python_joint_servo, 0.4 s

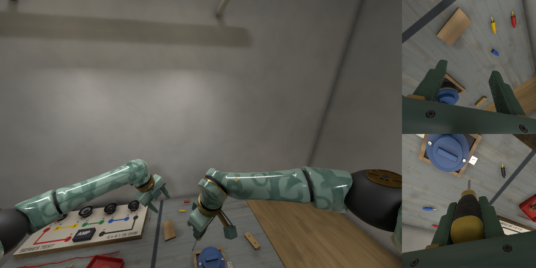R joints 99 4 -106 89 -108 73 3, 434 80 235, 8 21 -97, -88 47 3, 29. L joints 65 53 -65 92 102 -84 -57, 537 275 202, 25 -26 -93, 86 -39 34, 60. Torso joints 410. Base. Camera 134 19 687, 92 18 -35, 20 -98 0
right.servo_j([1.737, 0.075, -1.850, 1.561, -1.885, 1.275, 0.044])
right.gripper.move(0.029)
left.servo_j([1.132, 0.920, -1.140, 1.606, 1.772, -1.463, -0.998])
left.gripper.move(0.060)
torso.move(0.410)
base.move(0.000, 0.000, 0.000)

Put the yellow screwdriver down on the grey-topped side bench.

right.servo_j([1.702, 0.290, -1.836, 1.767, -1.961, 0.955, -0.417])
right.gripper.move(0.000)
left.servo_j([1.217, 0.875, -1.214, 1.554, 1.967, -1.474, -0.291])
